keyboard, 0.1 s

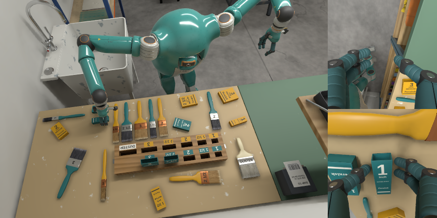R -406 990 477, -21 98 -5, 18 -1 -98, 41, tips 0 -30 145, 12 29 147, -12 29 146. L 562 834 835, 0 100 1, 22 1 -98, 41, tips 0 29 146, 12 -29 147, -12 -29 147. Base. Camera 1010, -4 88 47, 100 5 0

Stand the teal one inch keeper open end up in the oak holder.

R> d1 x1
